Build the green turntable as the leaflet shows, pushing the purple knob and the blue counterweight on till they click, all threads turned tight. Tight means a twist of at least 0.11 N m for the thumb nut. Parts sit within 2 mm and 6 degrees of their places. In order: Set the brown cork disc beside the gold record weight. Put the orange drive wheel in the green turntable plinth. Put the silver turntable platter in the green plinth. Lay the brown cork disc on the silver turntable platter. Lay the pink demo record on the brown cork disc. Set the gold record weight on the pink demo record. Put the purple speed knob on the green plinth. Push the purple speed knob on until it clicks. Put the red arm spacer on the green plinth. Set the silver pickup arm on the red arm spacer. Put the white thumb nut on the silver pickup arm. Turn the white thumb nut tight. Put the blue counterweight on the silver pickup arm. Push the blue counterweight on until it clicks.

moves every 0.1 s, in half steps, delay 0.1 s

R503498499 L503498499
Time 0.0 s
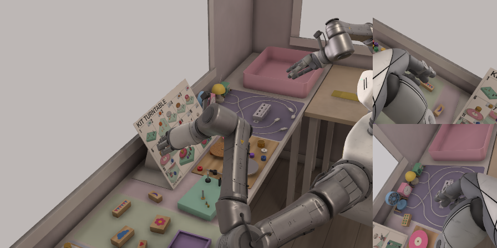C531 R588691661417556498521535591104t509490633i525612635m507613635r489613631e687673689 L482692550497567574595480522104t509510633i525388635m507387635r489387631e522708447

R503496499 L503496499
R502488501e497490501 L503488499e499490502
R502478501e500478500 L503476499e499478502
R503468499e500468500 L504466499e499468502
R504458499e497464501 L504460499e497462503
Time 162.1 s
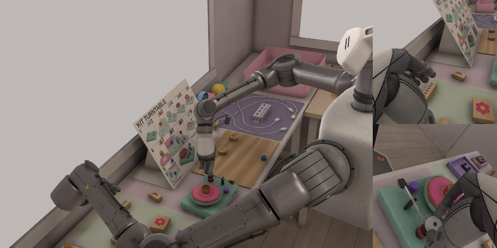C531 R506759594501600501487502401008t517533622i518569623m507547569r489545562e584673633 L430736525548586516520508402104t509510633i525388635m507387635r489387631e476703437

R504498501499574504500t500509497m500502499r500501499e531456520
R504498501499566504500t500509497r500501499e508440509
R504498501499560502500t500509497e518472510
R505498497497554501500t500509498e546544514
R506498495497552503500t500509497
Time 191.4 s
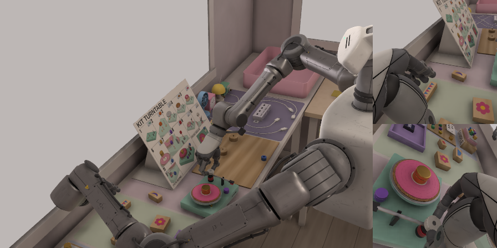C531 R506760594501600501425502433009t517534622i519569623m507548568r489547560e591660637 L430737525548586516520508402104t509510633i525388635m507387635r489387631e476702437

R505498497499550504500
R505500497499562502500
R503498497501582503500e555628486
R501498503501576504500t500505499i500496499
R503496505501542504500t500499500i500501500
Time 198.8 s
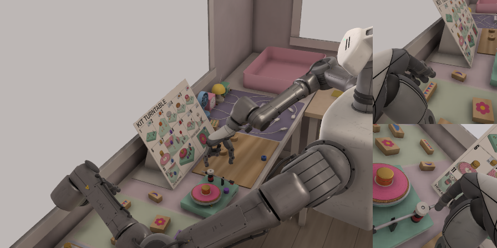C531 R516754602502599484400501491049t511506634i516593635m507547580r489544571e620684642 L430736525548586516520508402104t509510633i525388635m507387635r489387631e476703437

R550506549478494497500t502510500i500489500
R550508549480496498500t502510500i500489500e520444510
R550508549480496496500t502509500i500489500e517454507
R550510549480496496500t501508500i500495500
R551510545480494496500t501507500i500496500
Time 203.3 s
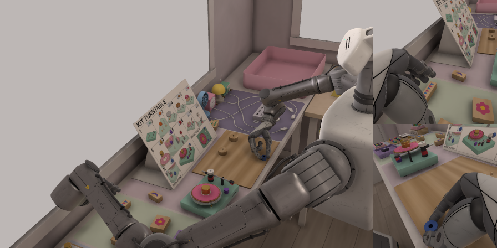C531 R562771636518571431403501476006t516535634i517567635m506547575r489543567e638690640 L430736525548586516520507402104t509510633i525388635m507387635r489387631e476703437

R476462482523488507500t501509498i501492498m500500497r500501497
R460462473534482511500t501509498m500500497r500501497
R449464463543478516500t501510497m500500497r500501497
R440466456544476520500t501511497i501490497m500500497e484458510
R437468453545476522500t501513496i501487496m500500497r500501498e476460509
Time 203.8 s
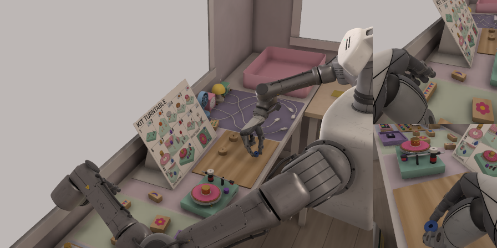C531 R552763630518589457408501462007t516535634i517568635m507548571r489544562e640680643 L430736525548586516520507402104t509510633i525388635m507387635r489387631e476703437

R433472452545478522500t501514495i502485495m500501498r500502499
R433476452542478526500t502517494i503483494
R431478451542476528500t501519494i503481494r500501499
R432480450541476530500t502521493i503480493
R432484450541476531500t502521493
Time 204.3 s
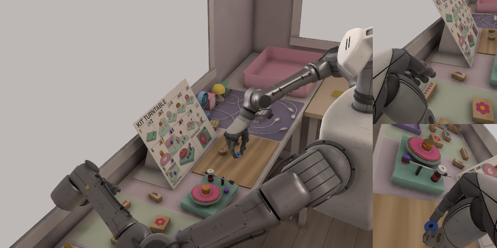C531 R533757619501600499418501442006t516535634i517567635m507548568r489546560e633673644 L430736525548586516520507402104t509510633i525388635m507387635r489387631e476703437

R432488450537476535500t502520493
R431490451537476537500t502520493
R433494454537476537500t502520493
R434500456534478538500t502520493
R434506456532478539500t502520493
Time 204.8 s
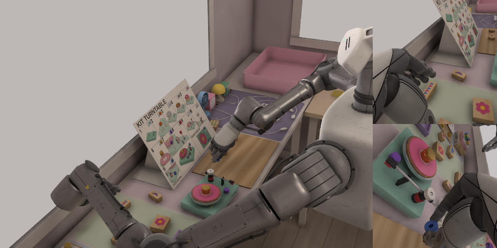C531 R512754607467590529434500425006t516536634i517567635m507548568r489546560e625685642 L430736525548586516520507402104t509510633i525388635m507387635r489387631e476703437

R437516461528480538500t502520493i504480492
R443526468523482532500t501520493
R466536481513490519500t501520493
R489538495504498508500t501520493
R501526503t501517494i501483494m500500499
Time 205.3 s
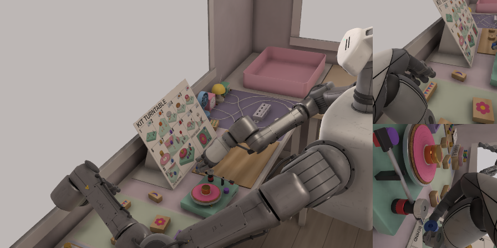C531 R497759599441571538446500416006t516535634i518567635m507549568r489546560e619705633 L430736525548586516520508402104t509510633i525388635m507387635r489387631e476703437

Rt500511497i500490497
R504502501t500509498i500492498
Rt500509498
Rt500510497
Rt500510497
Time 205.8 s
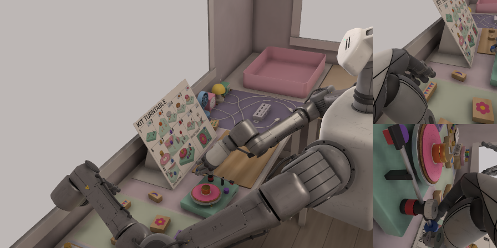C531 R497761599441571538446500416007t516535634i517568635m507548567r489546560e620708631 L430736525548586516520508402104t509510633i525388635m507387635r489387631e476703437

R503500503t500509497
Rt500509497
Rt500509498
Rt500509498
Rt500509498
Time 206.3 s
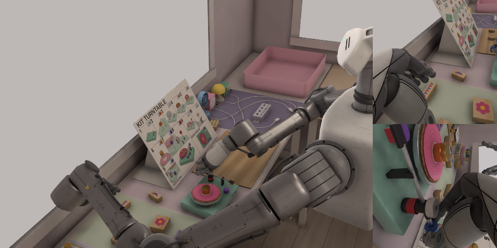C531 R497761600441571538446500416007t516535634i516568635m507548567r489546560e620708631 L430736525548586516520508402104t509510633i525388635m507387635r489387631e476703437

Rt500509497
R504498499501498503500t500509497
R507498498t500509497
R509496497501498503500t500509498i502490497
R510496495501498503500t500509498
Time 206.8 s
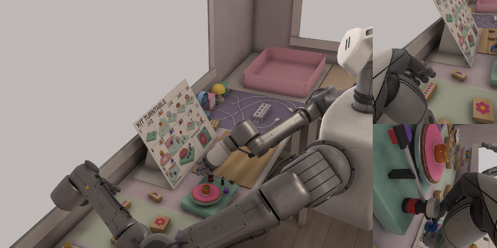C531 R498761599440570538446500416007t516535634i517568635m507548567r489546560e621709631 L430736525548586516520508402104t509510633i525388635m507387635r489387631e476703437

R511498493t500509498
R513498493t500510497i501491497
R513498493t500510497
R512498495t500510497
R512498495t500510498
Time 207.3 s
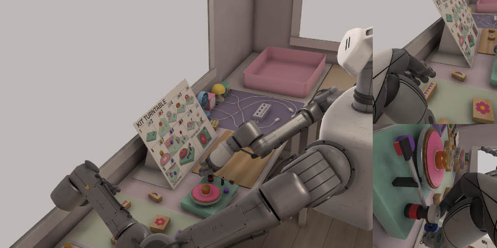C531 R500761598439570538447500415007t516534634i517567635m507548567r489546560e623710631 L430736525548586516520508402104t509510633i525388635m507387635r489387631e476703437

R511498493t500510498
Rt500510498
R504498499t500510497
Rt500510497
Rt500510497
Rt500507498i501493498
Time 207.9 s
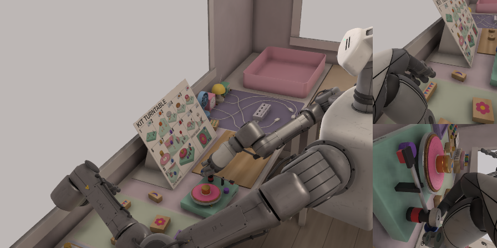C531 R502761597439570538447500415007t516534635i517567635m507548567r489546560e625710631 L430736525548586516520508402104t509510633i525388635m507387635r489387631e476703437

Rt500502499i500498499
Rt500499500i500501500
hold
Ri500501500
Rt500499500i500501500
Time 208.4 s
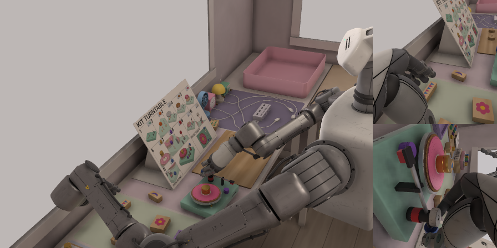C531 R502761597439570538447500415010t516533635i517569635m507548567r489546560e624710631 L430736525548586516520508402104t509510633i525388635m507387635r489387631e476703437

Rt500497500i500503500
hold
Rt500496500m500499504r500499504
Rt500498500m500499506r500497507
R503496499t500498500i500501501m500500508r500497507
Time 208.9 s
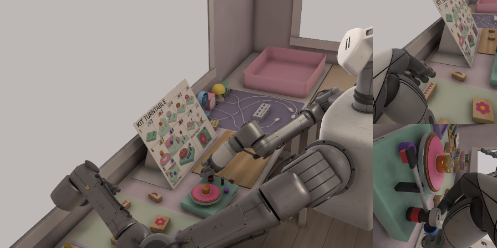C531 R502761597439570538447500415015t515529635i517572635m507548569r489545562e624710631 L430736525548586516520508402104t509510633i525388635m507387635r489387631e476703437

R500476500500502500500t499496500i499505501m500500505r500499506
R497456501499508497500t499493499i500508500r500500504
R499458497493524489500t499490500i500510500m500500502r500500503
R497472495488540484500t498489500i500511500m500500502
R497482495485548481500t499491500i500509500m500500504r500500501
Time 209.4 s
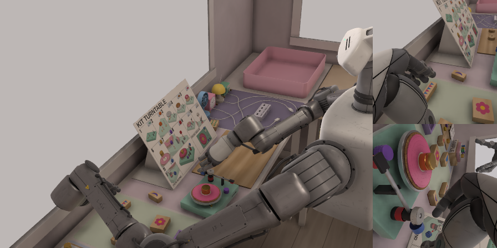C531 R502754597448574543437500423029t514520634i517582636m507547576r489543570e623708632 L430736525548586516520507402104t509510633i525388635m507387635r489387631e476703437

R497486495485550481500
R497488495483552482500
R499488496479552485500
R501490498479552487500
R500492500478552489500
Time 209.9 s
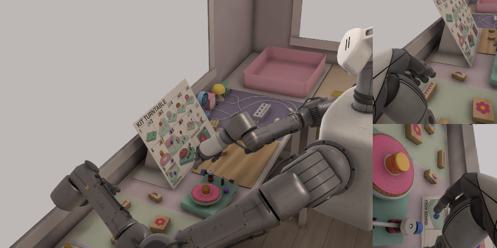C531 R502751596483588544408502460039t512513634i517589636m507547580r489543571e612716625 L430736525548586516520508402104t509510633i525388635m507387635r489387631e476703437

R500492500478552491500
R500492500477552493500
R502494501476550495500
R502496501476550497500
R504498501475550501500
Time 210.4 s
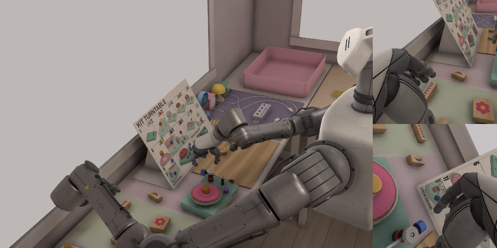C531 R503750596507597525400506506039t512513634i517589636m507547580r489543571e603722617 L430736525548586516520508402104t509510633i525388635m507387635r489387631e476703437

R506498502476550503500e490522472
R506500502478548504500
R506502502479544506500
R506506502486532506500
R506506502491522503500
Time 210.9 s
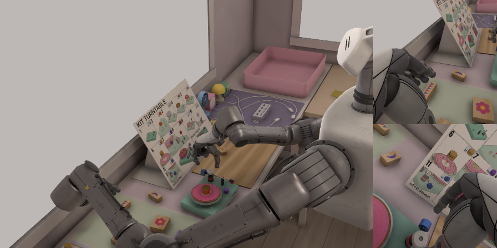C531 R503751595509600499412508547039t512513634i517589636m507547580r489543571e601729608 L430736525548586516520508402104t509510633i525388635m507387635r489387631e476703437

R504504501
R502500501499504502500
R502498501
hold
R502502501
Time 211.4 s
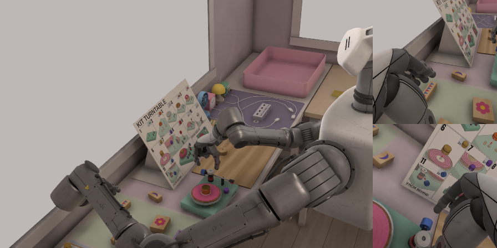C531 R504752595507600496416508554039t512513634i517589636m507547580r489543571e601732606 L430736525548586516520508402104t509510633i525388635m507387635r489387631e476703437

R502514501500498500500
R504526501
R504528501
R504522501
R504512501
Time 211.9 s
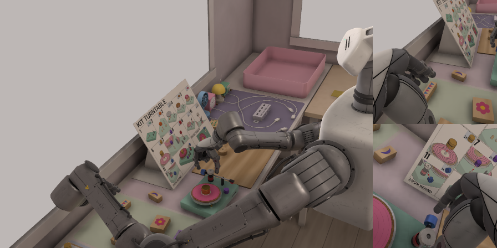C531 R504757595507600496415509553039t512513634i517589636m507547580r489543571e603733605 L430736525548586516520508402104t509510633i525388635m507387635r489387631e476703437

hold
hold
R503498499t501503500i500499500
Rt501506500i500495500
Rt501505500
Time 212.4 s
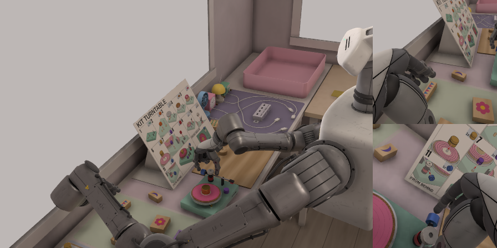C531 R504758595507600496415509553037t513515634i517589636m507547580r489543571e604734605 L430736525548586516520508402104t509510633i525388635m507387635r489387631e476703437

R502498501i499495500
Ri499495500
Rt500497500i500495500
Ri500494500
Rt500508499i501490498m500500499r500500499
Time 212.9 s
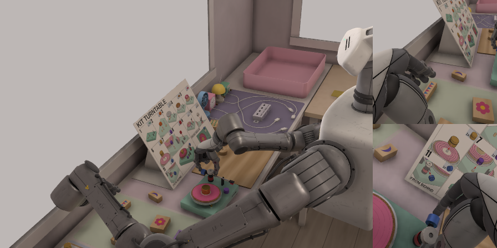C531 R504758595507600496415508553032t513516634i516582636m507547580r489543571e603734605 L430736525548586516520508402104t509510633i525388635m507387635r489387631e476703437

Rt502525495i503476494m500500497r500500497
Rt503538489i505464487m500500496r500500497
Rt504541487i506461485r500500497
Rt504542486i507460484m500500497r500500497
Rt504542486m500500497r500500497
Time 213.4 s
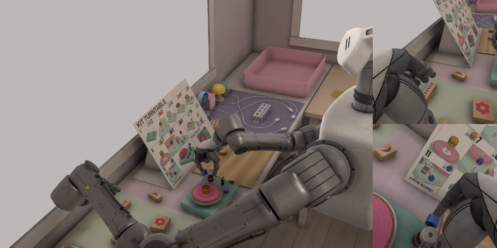C531 R504758596507600496415508553026t514520634i515578635m507547576r489543567e604734605 L430736525548586516520508402104t509510633i525388635m507387635r489387631e476703437

Rt504541486m500500497r500501497
Rt504541486i507460484m500500497r500501497
Rt504541486m500500497r500501497
Rt504541486m500500497r500501497
Rt504541486m500500497r500501498
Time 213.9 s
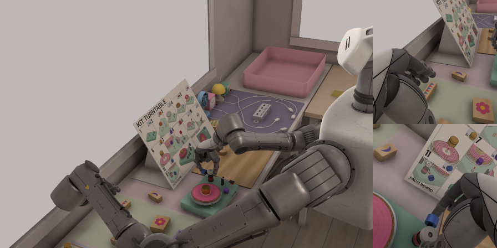C531 R504758596507600496415508553026t514521634i517578635m507547571r489545562e604734605 L430736525548586516520508402104t509510633i525388635m507387635r489387631e476703437

Rt504541486m500501498r500501499
Rt504541486m500501498r500501499
Rt504541486m500501499r500501499
Rt504541486
Rt504541486
Rt504541486
Rt504541486
Rt504541486
Rt504541486
Rt504541486
Rt504541486
Rt504541486
Rt504541486
Rt504541486
Rt505541486
Rt505541486
Rt505541486
Rt505541486
Rt505541486
Rt505541486
Rt505541486
Rt505541486
Rt505541486i505460484
Rt505541486
Rt505541485
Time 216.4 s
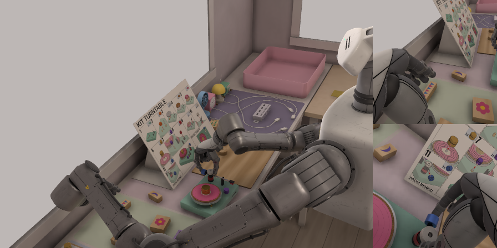C531 R504758596507600496415508553027t514521634i517578635m507549568r489547560e604734605 L430736525548586516520508402104t509510633i525388635m507387635r489387631e476703437

Rt505541486
Rt505541486
Rt505541486
Rt505541486
Rt505541486
Rt505541486
Rt505541486
Rt505541486
Rt505541486
Rt505541486
Rt505541486
Rt505541486
Rt505541486
Rt505541486
Rt503528493i504473492
Rt501507499i501493499
Rt500499500i500501500
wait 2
Rt500500499i500500499
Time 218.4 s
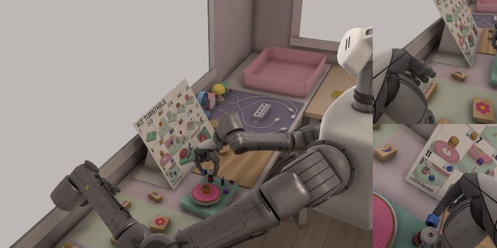C531 R504758595507600496415508553031t513518634i516581635m507549568r489547560e604734605 L430736525548586516520508402104t509510633i525388635m507387635r489387631e476703437

Rt500497500i500503500
Rt499493500i500507501m500499505r500498504
Ri500510501m500498508r500499506
Rt499497500i500505500m500498508r500499506
Ri500501500m500500506r500499506
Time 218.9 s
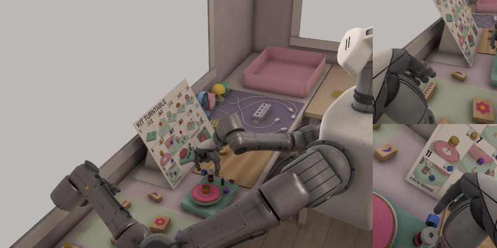C531 R504758595507600496415508553040t512512634i516590636m507547574r489545565e603734605 L430736525548586516520508402104t509510633i525388635m507387635r489387631e476703437

Rt500501500m500500505r500499505
R502490501t500498500i501502500r500499504
R502462501t499495500i500506500m500500502
R510434503503498499500t499494500i500506500
R531418516509492497500i500504500e493468537
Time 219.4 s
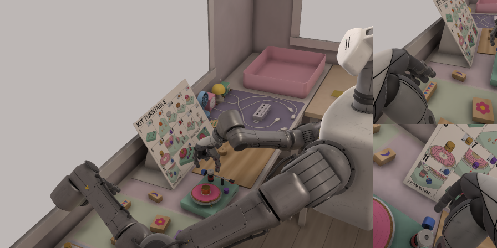C531 R504753595507600496415508553045t512509634i516593636m507547580r489544571e602733605 L430736525548586516520508402104t509510633i525388635m507387635r489387631e476703437

R550412528516488497500e507462550
R565416535520486496500e524462551
R572424539520484496500e535462551
R577436541520482496500e547462550
R575448540520484496500
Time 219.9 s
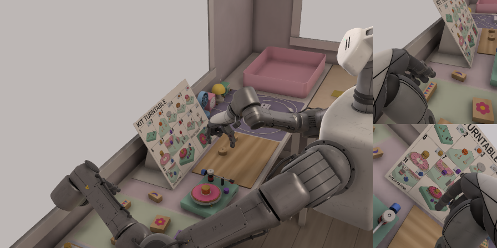C531 R519731604509599513410503543049t511506634i516596636m507547580r489544571e607724617 L430736525548586516520508402104t509510633i525388635m507387635r489387631e476703437

R561468534516488497500
R543486524511492497500
R524496512
hold
hold
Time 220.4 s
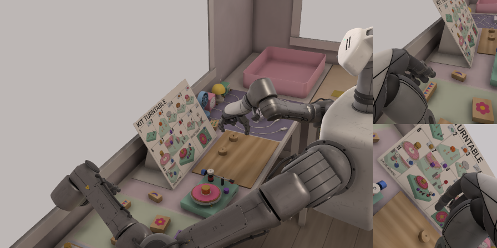C531 R530725611509597524406500535049t511506634i516596636m507547580r489544571e618719624 L430736525548586516520508402104t509510633i525388635m507387635r489387631e476703437

hold
hold
hold
hold
hold
